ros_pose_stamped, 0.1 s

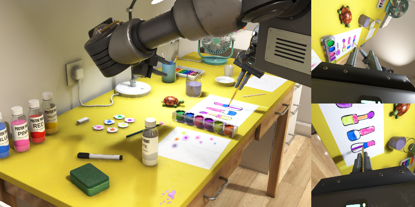R 513 -211 95, 33 14 -93, 85 38 36, 6. L 625 54 178, 5 -88 -47, 26 -44 86, 33. Camera -398 806 591, 75 -53 -40, -57 -82 1
right_pose: {position: {x: 0.5128, y: -0.2111, z: 0.0948}, orientation: {x: 0.535, y: 0.825, z: 0.150, w: 0.100}}
right_gripper: {position: 0.0057}
left_pose: {position: {x: 0.6251, y: 0.0539, z: 0.1783}, orientation: {x: 0.846, y: 0.127, z: -0.048, w: 0.515}}
left_gripper: {position: 0.0329}

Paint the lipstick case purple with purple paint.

right_pose: {position: {x: 0.5039, y: -0.2131, z: 0.0937}, orientation: {x: 0.535, y: 0.826, z: 0.148, w: 0.097}}
right_gripper: {position: 0.0005}
left_pose: {position: {x: 0.6254, y: 0.0540, z: 0.1781}, orientation: {x: 0.846, y: 0.127, z: -0.048, w: 0.515}}
